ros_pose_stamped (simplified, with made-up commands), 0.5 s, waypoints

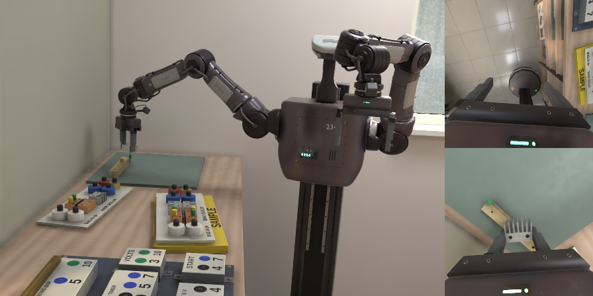R 9 -776 109, 0 0 -100, 42 91 0, 51. L 494 137 318, 0 0 -100, 0 -100 0, 110. Base. Camera 1749 155 560, -93 -29 -22, -30 95 5
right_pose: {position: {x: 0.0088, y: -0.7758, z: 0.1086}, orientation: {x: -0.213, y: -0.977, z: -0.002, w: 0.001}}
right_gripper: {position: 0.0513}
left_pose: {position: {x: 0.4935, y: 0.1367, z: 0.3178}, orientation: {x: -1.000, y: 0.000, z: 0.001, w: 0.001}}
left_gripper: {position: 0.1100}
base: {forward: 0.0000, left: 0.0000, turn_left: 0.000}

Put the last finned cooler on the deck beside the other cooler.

right_pose: {position: {x: 0.1120, y: -0.7587, z: 0.1093}, orientation: {x: 0.080, y: -0.997, z: -0.003, w: 0.001}}
right_gripper: {position: 0.0415}
left_pose: {position: {x: 0.4935, y: 0.1369, z: 0.3179}, orientation: {x: -1.000, y: 0.000, z: 0.000, w: 0.001}}
